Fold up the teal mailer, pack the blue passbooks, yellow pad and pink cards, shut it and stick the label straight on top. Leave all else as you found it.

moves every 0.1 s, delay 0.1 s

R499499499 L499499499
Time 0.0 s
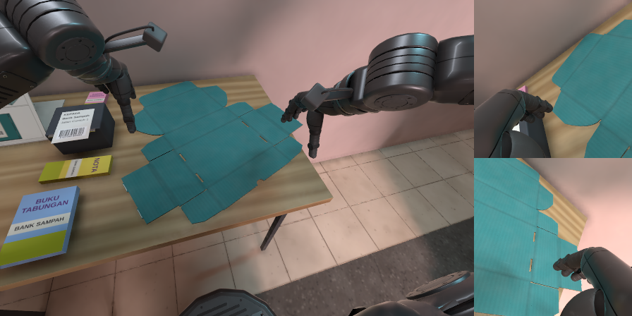C551 R541580333500600500466500594096t515488623i521606624m504606625r487607622l472604602e617507275 L447573339500600500535500406096t515512623i521394624m504394625r487393622l472396602e397550268

R499496498 L500496498
R500490498e502495499 L500490498e504501500
R500482498501500500500e503488499 L500482498501500500500e507498499
R500475498e502479499 L500475498e510493497
R500471497e500474498 L500470497e510487497
R500470498e499473497 L499470498e510485497
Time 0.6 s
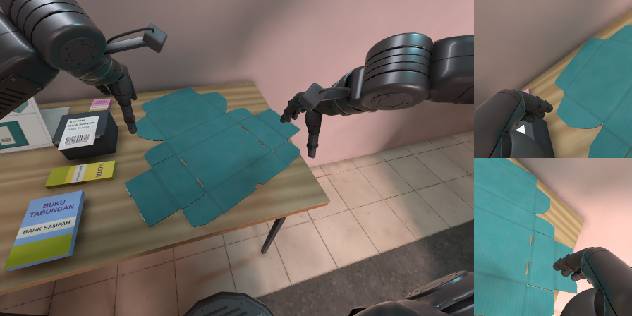C550 R540580336500600501465499594096t515488623i521606624m504606625r487607622l472604602e616508277 L446572342500600500535500406096t515512623i521394624m504394625r487393622l472396602e398554271

R499473499e499474498 L499473499e509484497
R499476500e499475499 L499477500e508484497
R499478500e499476500 L499478499e507484496
R500477499e499475499 L499477499e507483496
R499477498e499475499 L500477498e507483496
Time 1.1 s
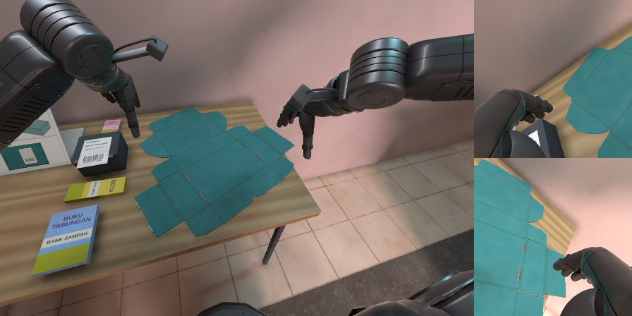C547 R538580343500600500465500594096t515488623i521606624m504606625r487607622l472604602e613509283 L444573348500600500535500406096t515512623i521394624m504394625r487393622l472396602e400559275

R499475499e499475499 L499476499e507482497
R499477499e499475500 L499478499e507483497
R499477499e499474500 L499478499e507483497
R499476499e498473500 L499476499e507482498
R499476499e498475500 L499477499e507483498
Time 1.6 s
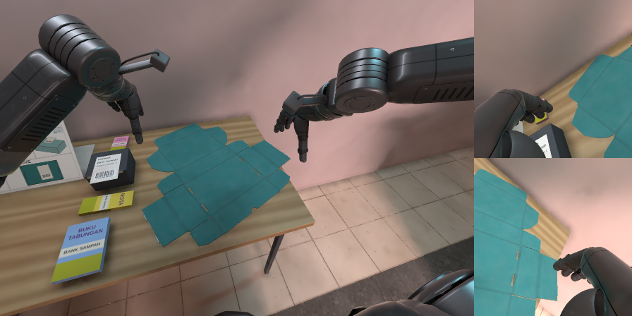C544 R535582348500600500465500594096t515488623i521606624m504606625r487607622l472604602e610509288 L442575353500600500535500406096t515512623i521394624m504394625r487393622l472396602e402563279

R499477499e499476500 L499478499e508485499
R499480499500500500500e499478502 L499482499e508489499
R499485500e499481503 L499486500500500500500e508493499
Le507500500
hold
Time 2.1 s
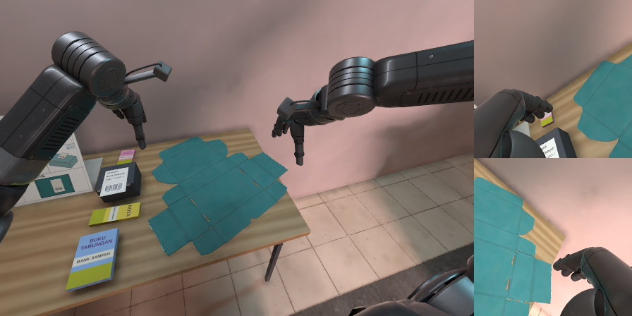C543 R534585352500600500465500594096t515488623i521606624m504606625r487607622l472604602e608510292 L440577357500600500535500406096t515512623i521394624m504394625r487393622l472396602e404569282

hold
hold
hold
hold
B501497503
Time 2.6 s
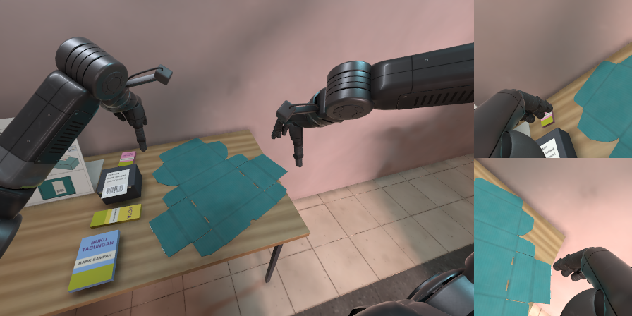C543 R534585352500600500465500594096t515488623i521606624m504606625r487607622l472604602e608510293 L440578357500600500535500406096t515512623i521394624m504394625r487393622l472396602e405571282

B504489511
B509477523
B514465536
B519456546
B522449553
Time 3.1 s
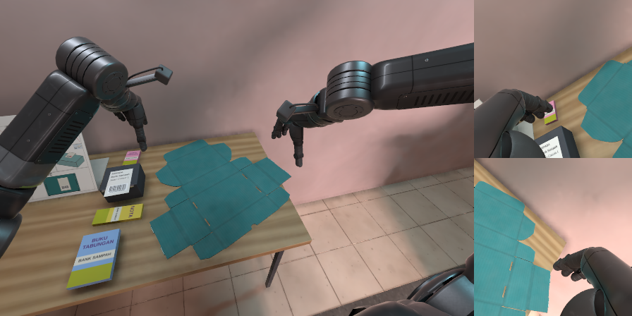C543 R534585352500600501465499594096t515488623i521606624m504606625r487607622l472604602e610510294 L440578358500600501535500406096t515512623i521394624m504394625r487393622l472396602e407571284

R501500502 B524446556
B523446556
B522449553
B519454547
B516463539
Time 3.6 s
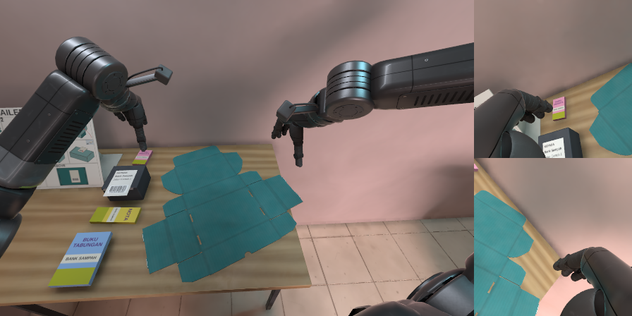C543 R534586352500600500465500594096t515488623i521606624m504606625r487607622l472604602e607510292 L440578357500600500535500406096t515512623i521394624m504394625r487393622l472396602e404571281

B511473529
B506485516
hold
hold
hold
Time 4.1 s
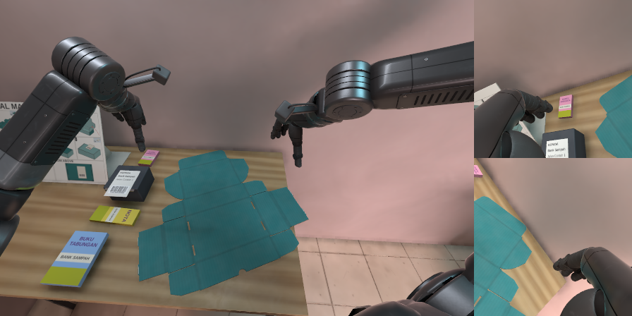C543 R533586351500600500465500594096t515488623i521606624m504606625r487607622l472604602e607510291 L439578356500600500535500406096t515512623i521394624m504394625r487393622l472396602e403571280

R501500500
hold
hold
hold
hold
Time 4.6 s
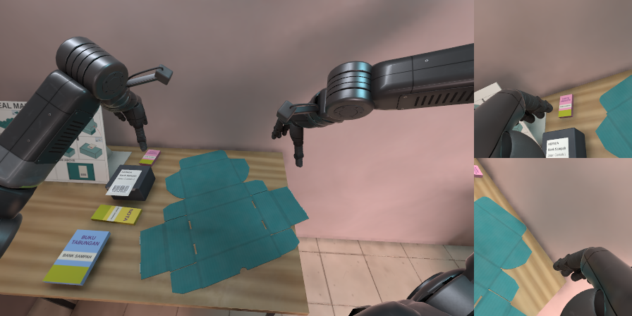C543 R534586352500600500465500594096t515488623i521606624m504606625r487607622l472604602e608510293 L440578357500600500535500406096t515512623i521394624m504394625r487393622l472396602e405570282

hold
R500499499 L499499498
R502499500
R505500501500501500500
R508499502500502501500e509510498
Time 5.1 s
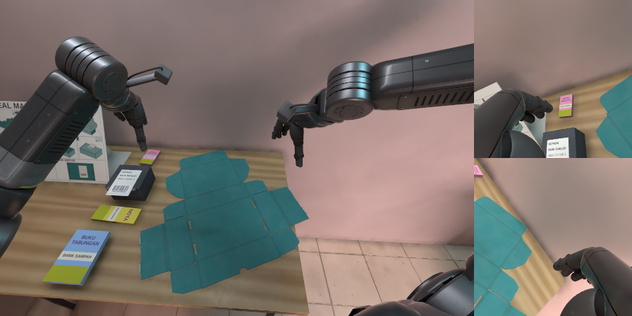C543 R534586352500600500465500594096t515488623i521606624m504606625r487607622l472604602e609511293 L440578357500600500535500406096t515512623i521394624m504394625r487393622l472396602e405571282

R512500503e513515497
R515501503500502501500e516520496
R519503503499503501500e518523494
R520505503498503501500e520529494
R522508503498503501500e521534494
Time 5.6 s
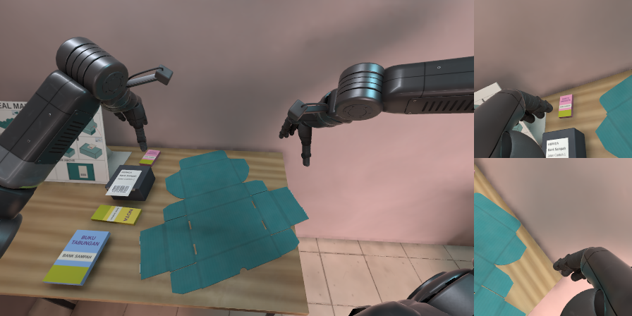C543 R540587354498600500468500595096t515488623i521606624m504606625r487607622l472604602e615518291 L440578357500600500535500406096t515512623i521394624m504394625r487393622l472396602e405571282

R523512502497502502500e521539493
R524515502497501502500e520542492
R523519502496499501500e519550493
R523522502497497499500
R521526501497494499500
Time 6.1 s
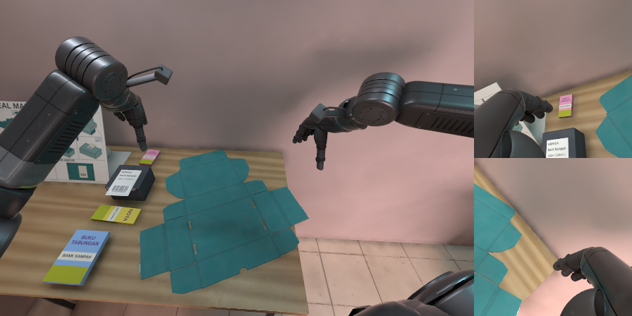C543 R551593356495600495470504595096t515488623i521606624m504606625r487607622l472604602e624537288 L440578357500600500535500406096t515512623i521394624m504394625r487393622l472396602e405571282

R516529500497492498500
R509534498496489499500e502564496
R503537496496486498500e494566500
R495539495496483499500e487572502
R488539495496481499500e481566504
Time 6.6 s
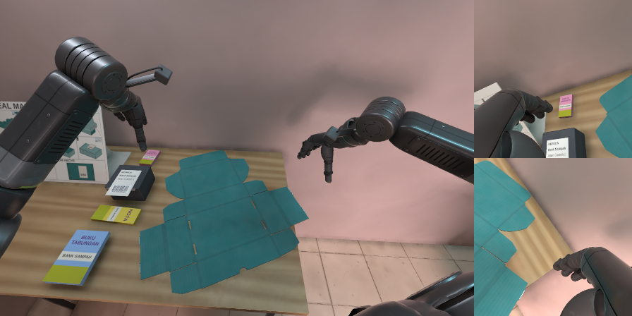C543 R558608356498599488457510590096t515488623i521606624m504606625r487607622l472604602e627566286 L440578357500600500535500406096t515512623i521394624m504394625r487393622l472396602e404571282

R480538494497478499500e474563507
R472537493498476500500e468559509
R464534492499474501500e463555510
R457530491499472502500e458551511
R452525490500471502500e454546513
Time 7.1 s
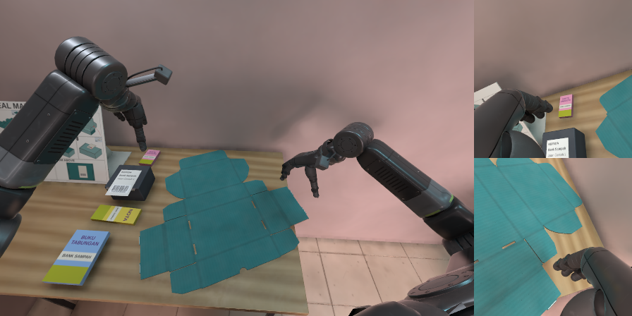C543 R549627353504599483428514568096t515488623i521606624m504606625r487607622l472604602e614596289 L440578357500600500535500406096t515512623i521394624m504394625r487393622l472396602e404571282

R448520489501471503500e451540513
R447516488502471503500e450535512
R447511487503471504500e451528511
R448506487504472504500e452523511
R449502487504474504500e454518510
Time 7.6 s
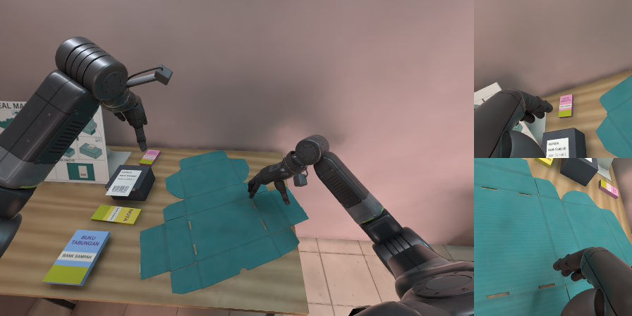C543 R525637348506599487404509526096t515488623i521606624m504606625r487607622l472604602e591614295 L440578357500600500535500406096t515512623i521394624m504394625r487393622l472396602e405571282

R453499487505476504500e457514509
R458497487505478504500e462510507
R464496488504481504500e467507505
R469495490503484503500e471505505
R475495492503487503500e476503504 L500499499
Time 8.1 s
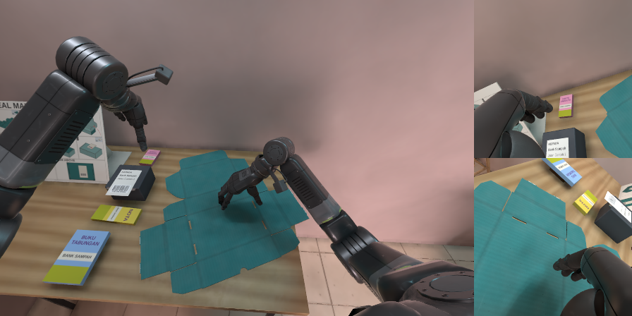C543 R504637342503600496401502488096t515488623i521606624m504606625r487607622l472604602e572621299 L440578357500600500535500406096t515512623i521394624m504394625r487393622l472396602e405570282

R482496494503491502500e483502502
R489497495502494501500e489501501
R494498497
hold
hold
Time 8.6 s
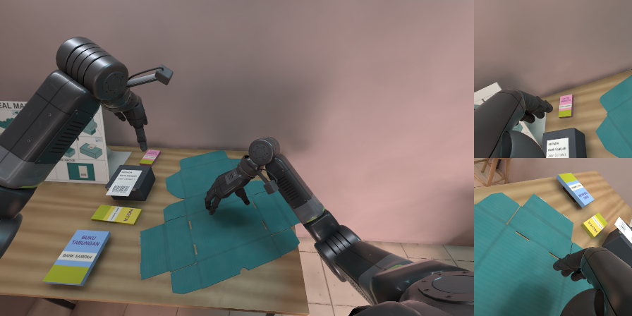C543 R496636340500600500404500473096t515488623i521606624m504606625r487607622l472604602e564622300 L440578357500600500535500406096t515512623i521394624m504394625r487393622l472396602e405571282

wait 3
R500498498
hold
R501498498
hold
hold
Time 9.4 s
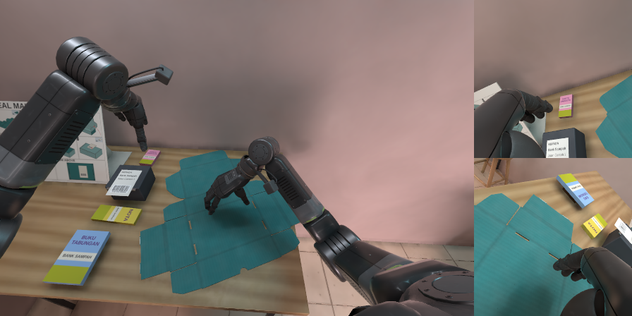C543 R496636340500600500404500474096t515488623i521606624m504606625r487607622l472604602e564622300 L440578357500600500535500406096t515512623i521394624m504394625r487393622l472396602e405571282

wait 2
L501502498
L503509498500501501500
L505520497499503503500e503516498
L508529495499504504500e505524497
L511539492499505505500e507532494
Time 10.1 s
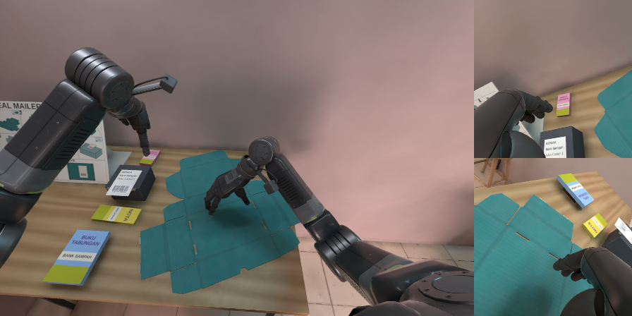C543 R496636340500600500404500474096t515488623i521606624m504606625r487607622l472604602e564622300 L441583357498600499533500406096t515512623i521394624m504394625r487393622l472396602e406573281

L515546489499506506500e509538491
L518552485499508506500e511544487
L522556481499509506500e513548483
L525558476500510505500e515551478
L529557470500510505500e518553474
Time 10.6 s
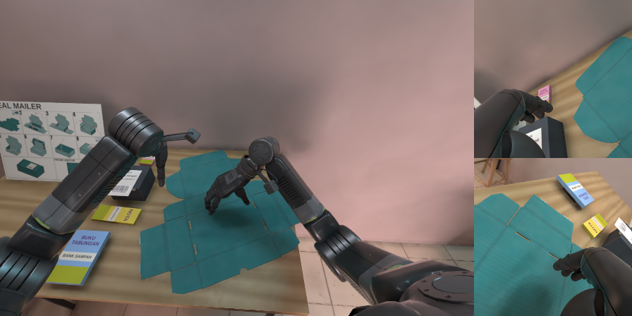C543 R496636340500600500404500474096t515488623i521606624m504606625r487607622l472604602e564622300 L449607351488599498522501402096t515512623i521394624m504394625r487393622l472396602e410591277

L531555465501510504500e520553469
L533551461501510504500e522551464
R499498499 L534545458502510503500e523547460
L533537456502509501500e525543457
L531531455502508500500e525539455
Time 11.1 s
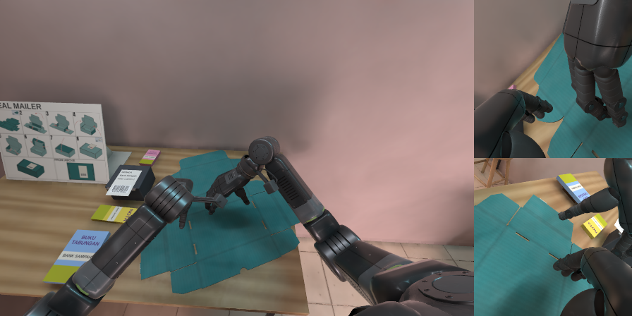C543 R496636340500600500404500474096t515488623i521606624m504606625r487607622l472604602e564622300 L464632334482598503505504400096t515512623i521394624m504394625r487393622l472396602e420616262

L529524456502507500500e525534455
L530516458503505498500e525528457
L532508461504502493500e526523459
R500499499 L532500467504500490500e525518464
L528495472504499489500e524513469
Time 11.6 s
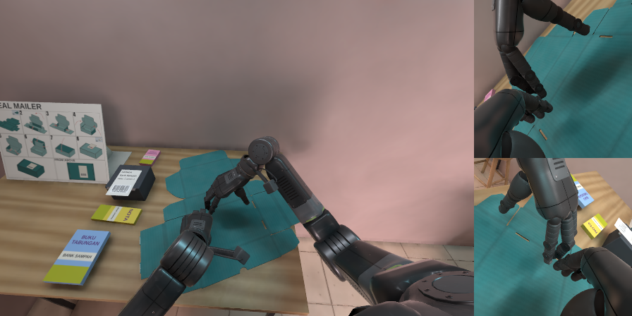C543 R495635340500600500404500474096t515488623i521606624m504606625r487607622l472604602e564622300 L480641315488599510497509400096t515512623i521394624m504394625r487393622l472396602e431631241

L522494478503499491500e520509475
L515494483502499493500e515506481
L509496489501499496500e510504488
hold
L500499498
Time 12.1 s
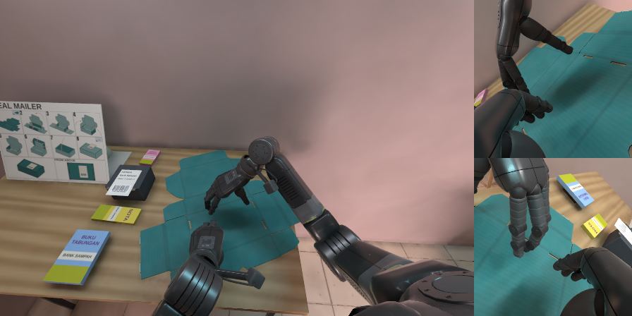C543 R495635340500600500404500474096t515488623i521606624m504606625r487607622l472604602e564622300 L489639307499599514500514401096t515512623i521394624m504394625r487393622l472396602e440636230

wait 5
L499499500
hold
hold
hold
Li499500500m500508500r500502501
Li497500500m500530494r500525500l501510505
Li495500500m501553474r501555484l504540505
Li495500500m502551454r502559458l507562483
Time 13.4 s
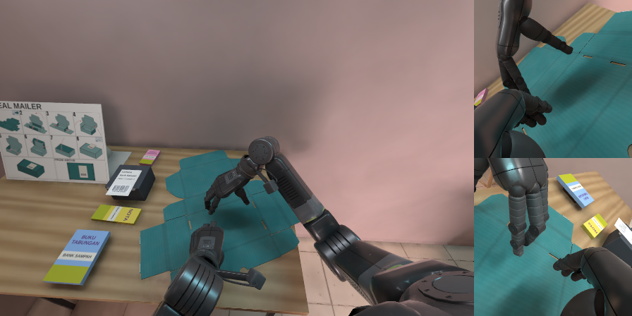C543 R495635340500600500404500474096t515488623i521606624m504606625r487607622l472604602e564622300 L489638306499599514500514401092t515512623i519394624m504416622r487410623l472402606e441636229

Lm502529458r502537446l506551456
Lr501512463l503523457
Lm500501492r501501485l500502474
Lr500500496l500500494
Lm500500499r500500498l501500498
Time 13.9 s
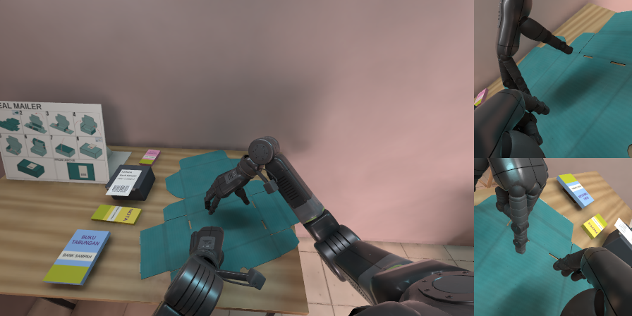C543 R495635340500600500404500474096t515488623i521606624m504606625r487607622l472604602e564622300 L489638306499599514500514401072t515512623i515395624m506456575r490460567l478461562e441636229

Lr500500499l501500498
L500501498t500495502i500511502
L501504496t500489502i500517500
L503507494t500489501i500516496
L503508493t500489500i500512489
L504509493t500491495i501510484
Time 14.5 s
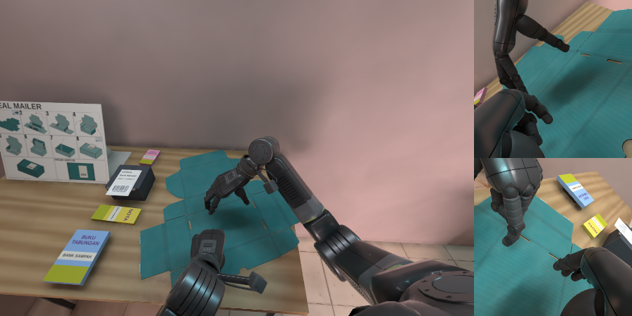C543 R495635340500600500404500474096t515488623i521606624m504606625r487607622l472604602e564622300 L490640305499599513500513401051t515501625i515413622m506456575r490460566l479461560e440636228

L503509493t500490489i500503492
L504509493500499499500t500488483i500503493
L503508493t500489495i500505498m500500499r500500499l500500499
L504508493t499502501i500502497r500499500
L503509494t500500496i500499499r500500501
